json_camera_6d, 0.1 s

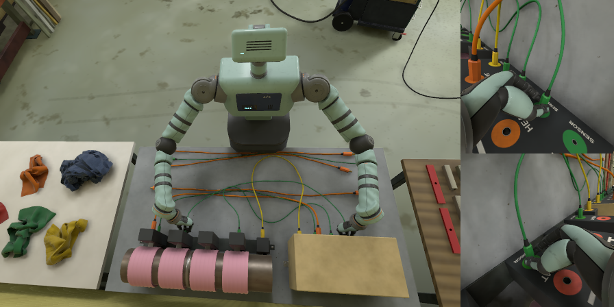R -205 353 1136, -18 82 54, 97 4 26, 1, tips 17 31 104, 15 51 106, 6 38 53. L 494 355 1062, 38 79 48, 87 -14 -47, 1, tips 15 -30 104, 13 -50 106, 6 -37 53. Base. Camera 2059, -9 -45 -89
{"right": {"position": [-0.205, 0.353, 1.136], "rotation": [-0.188, -0.568, 0.801, 0.965, 0.044, 0.258], "gripper": 0.001, "thumb": [0.017, 0.031, 0.104], "index": [0.015, 0.051, 0.106], "middle": [0.006, 0.038, 0.053]}, "left": {"position": [0.494, 0.355, 1.062], "rotation": [0.304, -0.598, 0.742, 0.873, -0.136, -0.468], "gripper": 0.001, "thumb": [0.015, -0.030, 0.104], "index": [0.013, -0.050, 0.106], "middle": [0.006, -0.037, 0.053]}, "base": [0.000, 0.000, 0.000]}

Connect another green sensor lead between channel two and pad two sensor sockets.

{"right": {"position": [-0.205, 0.358, 1.134], "rotation": [-0.200, -0.572, 0.795, 0.958, 0.055, 0.281], "gripper": 0.000, "thumb": [0.012, 0.051, 0.095], "index": [0.017, 0.027, 0.094], "middle": [0.006, 0.038, 0.053]}, "left": {"position": [0.493, 0.361, 1.059], "rotation": [0.314, -0.601, 0.735, 0.861, -0.147, -0.488], "gripper": 0.000, "thumb": [0.013, -0.054, 0.094], "index": [0.018, -0.025, 0.094], "middle": [0.006, -0.037, 0.054]}, "base": [0.000, 0.000, 0.000]}
